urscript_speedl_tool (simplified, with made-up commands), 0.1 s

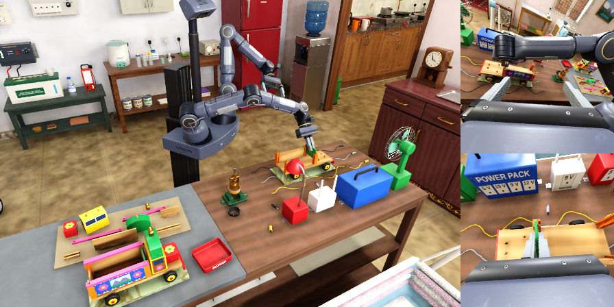R 435 855 1412, 26 77 -58, -91 0 -41, 5. L 247 638 1655, 11 40 -91, -92 -31 -25, 110. Base. Camera 995, 0 53 85, 100 0 0

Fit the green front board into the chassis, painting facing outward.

right: speedl(in_tool([-0.014, 0.004, 0.019, 0.00, 0.00, 0.00]), a=5)
right: rq_move(255)
left: speedl(in_tool([0.000, 0.000, 0.000, 0.00, 0.00, 0.00]), a=5)
left: rq_move(0)
set_base([0.000, 0.000, 0.00])
